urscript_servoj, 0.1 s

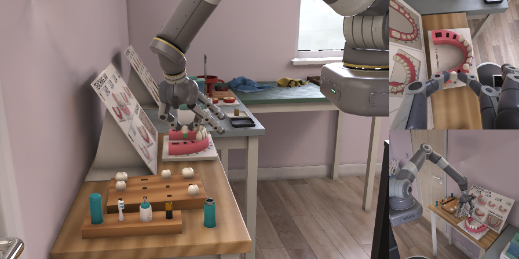R joints -45 59 -59 113 23 43 144, 536 -139 106, -7 -47 -88, -100 5 5, 17, tips 0 -22 176, 30 110 169, 0 18 178, -30 110 169. Torso joints 863. Base. Camera 410 1018 435, 8 -96 -28, -100 -8 -2
servoj([-0.7837, 1.0374, -1.0250, 1.9694, 0.3942, 0.7586, 2.5146])
rq_move(226)
set_thumb([0.000, -0.022, 0.176])
set_index([0.030, 0.110, 0.169])
set_middle([0.000, 0.018, 0.178])
set_ring([-0.030, 0.110, 0.169])
set_torso([0.863])
set_base([0.000, 0.000, 0.0000])

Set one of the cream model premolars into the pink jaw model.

servoj([-0.7725, 1.0540, -1.0048, 1.9667, 0.4164, 0.7366, 2.5171])
rq_move(252)
set_thumb([0.000, -0.020, 0.175])
set_index([0.030, 0.109, 0.169])
set_middle([0.000, 0.014, 0.177])
set_ring([-0.030, 0.109, 0.169])
set_base([0.000, 0.000, -0.0002])
